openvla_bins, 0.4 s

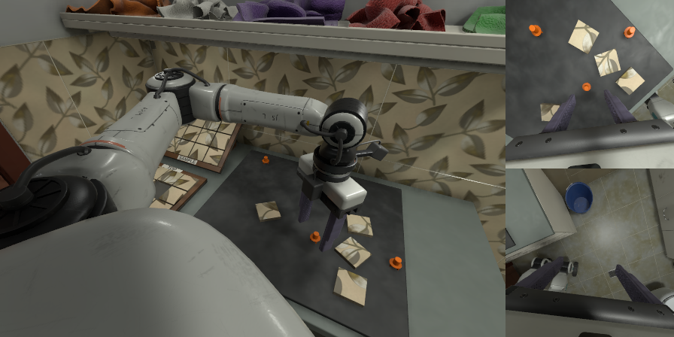R 477 307 24, 0 79 61, 56 51 -66, 128. L 135 136 500, -1 79 62, 40 57 -72, 70. Base. Head 56 38. Camera 476, 0 -79 -62

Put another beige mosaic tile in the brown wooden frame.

128 128 128 128 128 128 255 186 143 119 127 105 110 140 128 128 128 128 128
